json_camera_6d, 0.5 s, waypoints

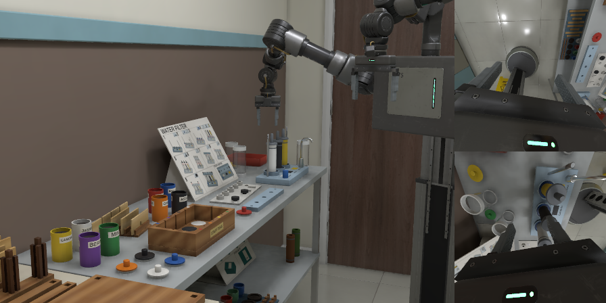R 178 -127 2453, 0 99 17, 99 2 -11, 65. L 438 -164 1655, 0 99 17, -79 -10 61, 110. Base. Camera 528, 0 -99 -17
{"right": {"position": [0.178, -0.127, 2.453], "rotation": [0.107, -0.170, 0.980, 0.994, 0.017, -0.106], "gripper": 0.065}, "left": {"position": [0.438, -0.164, 1.655], "rotation": [-0.616, 0.135, -0.776, -0.788, -0.100, 0.607], "gripper": 0.110}, "base": [0.000, 0.000, 0.000]}

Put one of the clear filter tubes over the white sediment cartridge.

{"right": {"position": [0.058, -0.061, 2.429], "rotation": [0.106, -0.170, 0.980, 0.994, 0.019, -0.105], "gripper": 0.072}, "left": {"position": [0.438, -0.165, 1.656], "rotation": [-0.616, 0.134, -0.776, -0.788, -0.100, 0.607], "gripper": 0.110}, "base": [0.000, 0.000, 0.000]}
